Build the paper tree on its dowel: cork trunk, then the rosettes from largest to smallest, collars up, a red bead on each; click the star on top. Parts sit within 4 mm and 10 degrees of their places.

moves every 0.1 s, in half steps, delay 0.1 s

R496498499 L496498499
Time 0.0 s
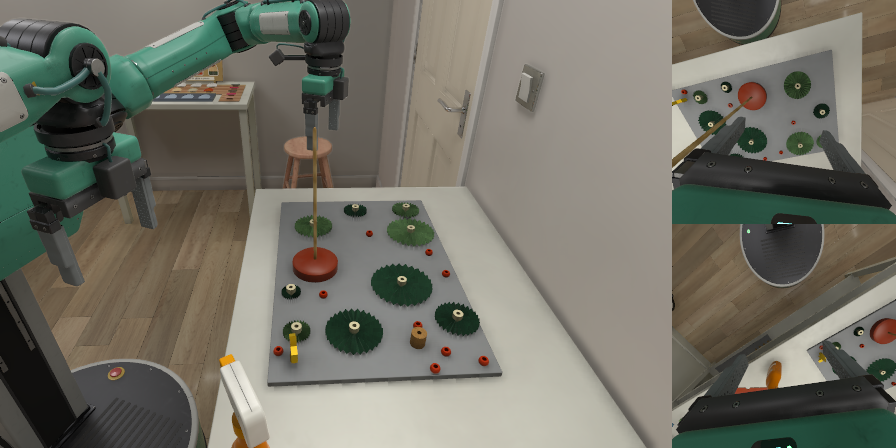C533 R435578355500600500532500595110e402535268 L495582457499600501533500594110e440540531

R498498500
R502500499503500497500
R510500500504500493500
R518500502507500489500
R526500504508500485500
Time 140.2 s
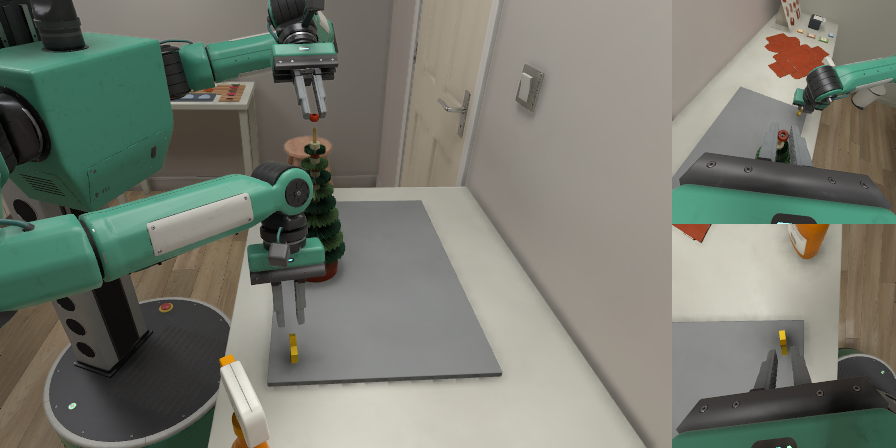C533 R485625371505597475403499477020e409567327 L491560428521565427404500472017e487552557

R501506498500508500500 L498514501
R502520493500508500500 L498520501e501508504
R501534487500510500500 L498522501e501510504
R500544485 L498526501e501512504
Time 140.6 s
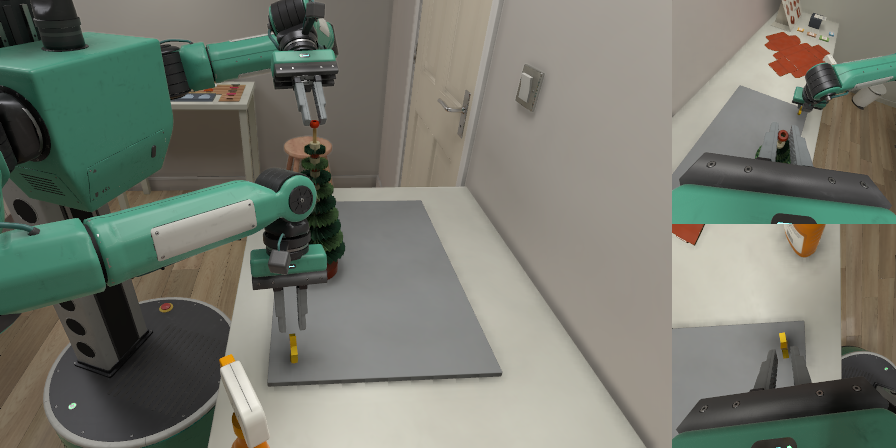C533 R486628370504597475402499482020e410568327 L491564428521565427404500472017e487553557

R501546487 L498530501
R500536492 L499524502
R499522496 L499518502
R498508499
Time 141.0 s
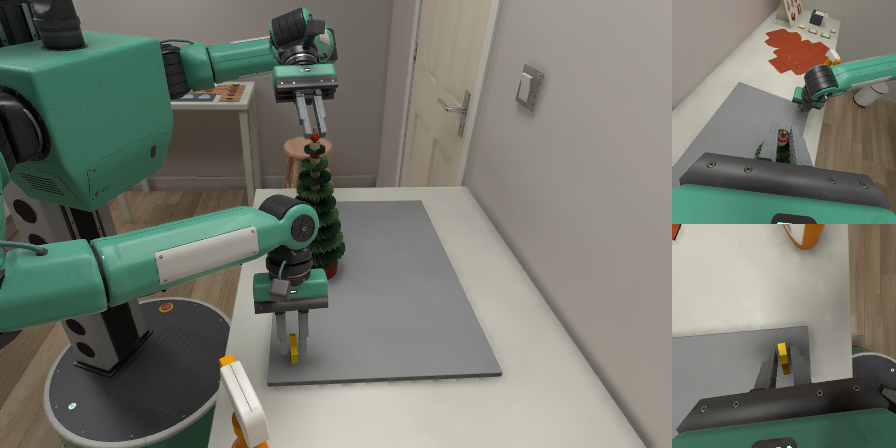C533 R486637368503597475401499484020e409572327 L491569428521565427404500472016e487556558

L496500501
R500498500
R501498502500500500496
R499498502
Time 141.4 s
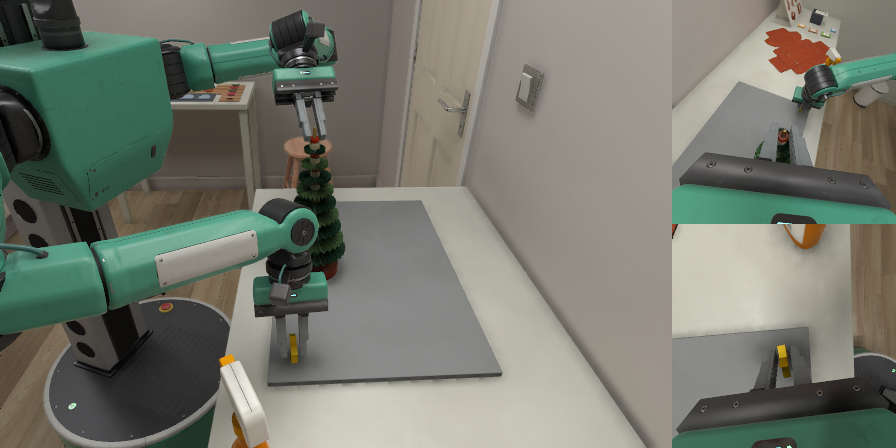C533 R486638367503597475401499484016e409573327 L491570428521565427404500472016e487557558

R498498501499500498496
R498498501
R498498501500500500497
hold
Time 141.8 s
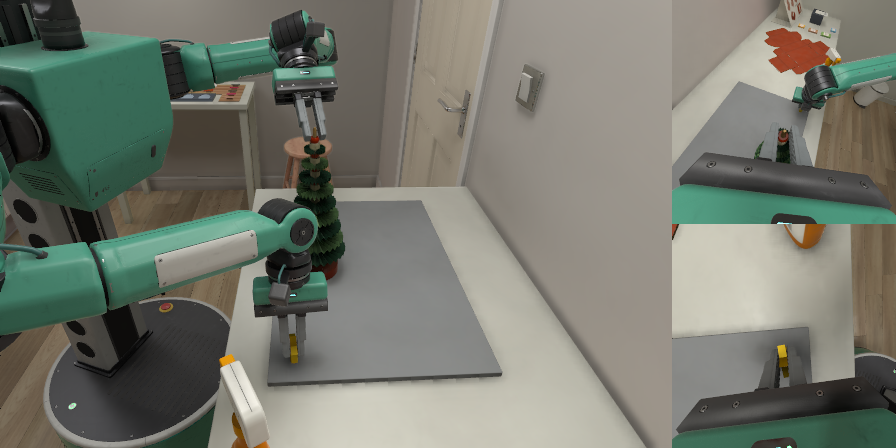C533 R486638368504597474401500484010e409573327 L491570428521565427404500472016e487556558

R498498501500500500497
hold
L499498502500500500515
hold
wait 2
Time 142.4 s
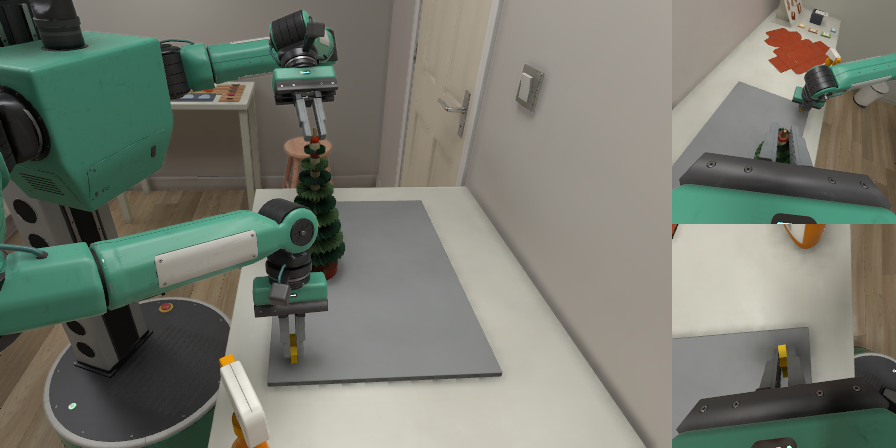C533 R486638367504597475401500484010e409573327 L491570428521565427404500472016e487557558

hold
hold
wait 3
L495490505
L494484514
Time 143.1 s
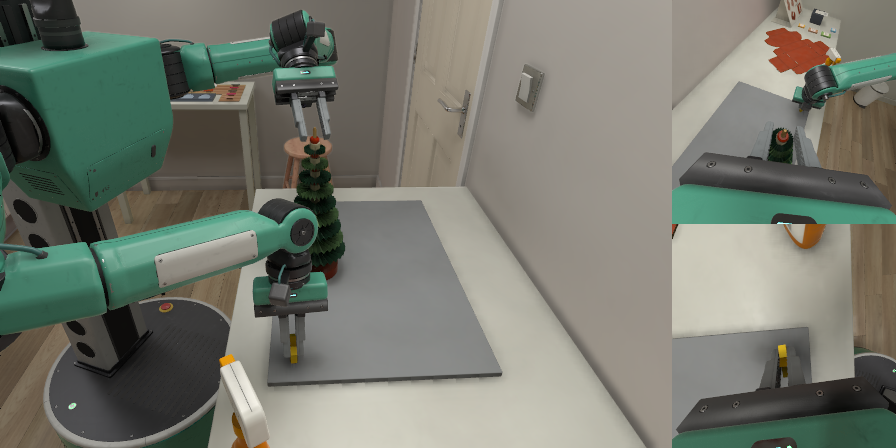C533 R486638367504597475401500484010e409573327 L491569428521565427404500472031e487556559

L490482538500498500500
L488488563
L495502582500494500500
R499496502 L508520591498490501505
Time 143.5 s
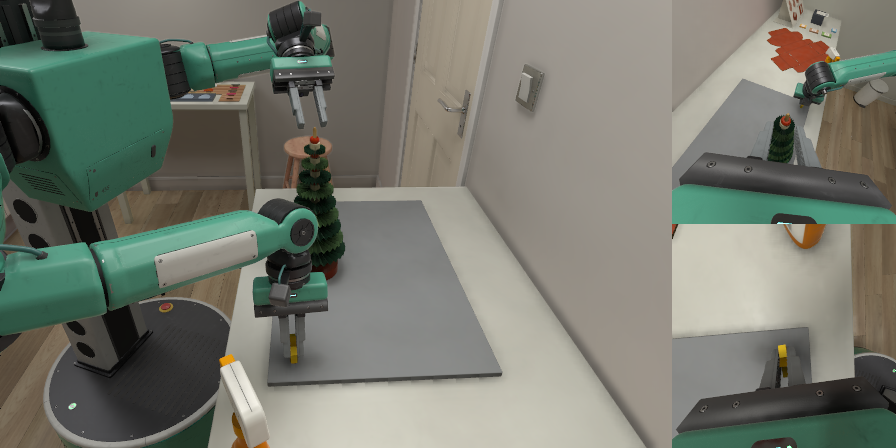C533 R486638367504597475401500484010e409573327 L490568440523565427405500470031e483557570

R499486502 L520534590500486500500e457522584
R498472501 L526542588500484500500
R498450501 L525544584500484500500
R499432502500496500500 L526544586500486500500
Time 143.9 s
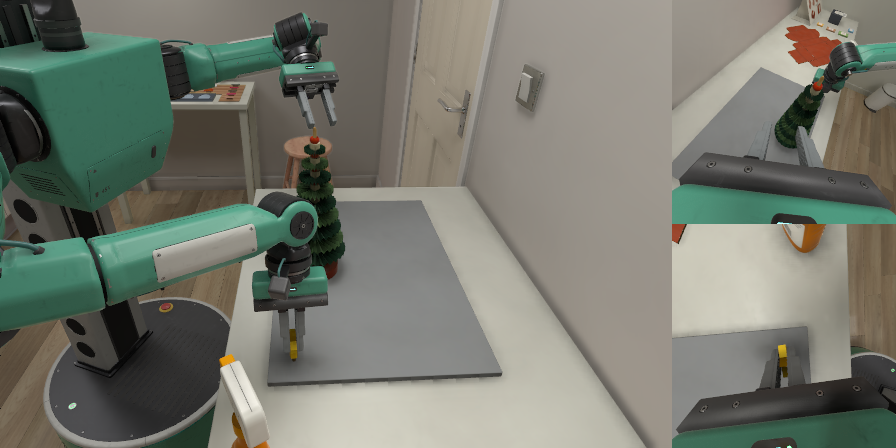C533 R486634368504597475401500484010e409572327 L495575457530564429408499461036e475561584

R500430508500488500500 L528544586502486501500
R502438514500480500500 L528544586502484499500
R503452518500472500500 L527544584500484500500
R504460522500466500500e505474505 L527544584500484500500e437508559
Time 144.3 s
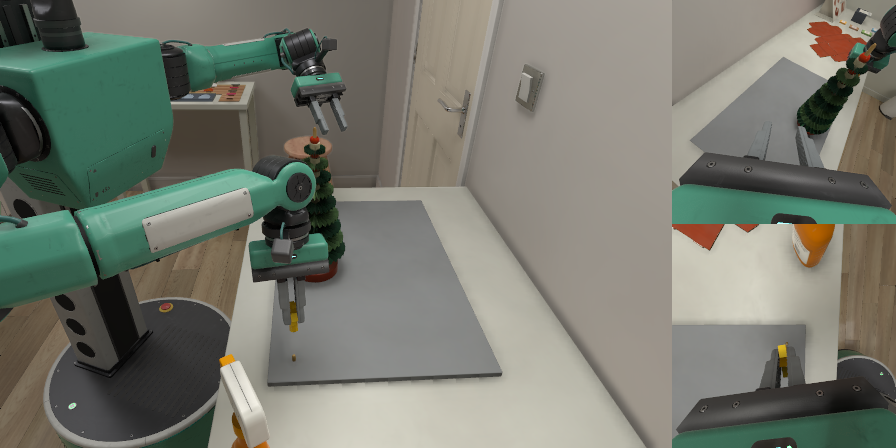C533 R487620370507597475404500473010e409566326 L501585476538564433413499450036e462567600

R504464522500466500500e505478505 L522538573500486500500
R502464522500464500500 L519530561500488500500
R502466522500464500500 L512522542502492499500
R504464522500464500500 L507514527
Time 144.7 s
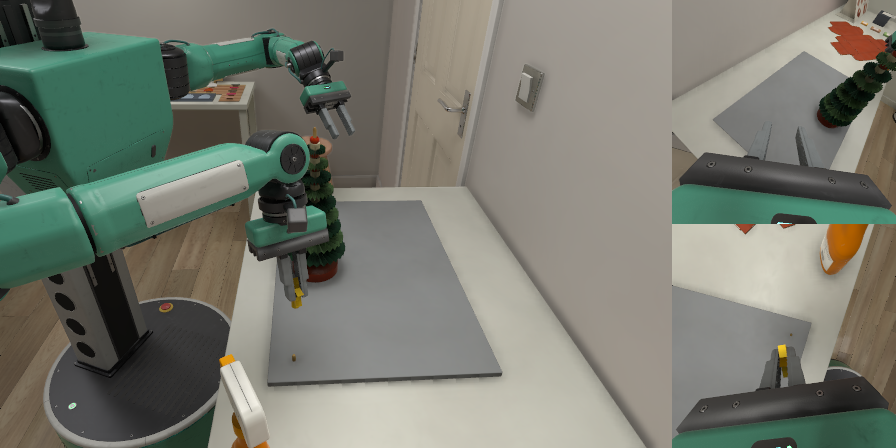C533 R488612375513597478415499448010e409562327 L506593491544564437419499442036e449568611

R502464524500464500500 L503504512500498500500
R502466524500464500500
R502464524500464500500
R502464522502466499500
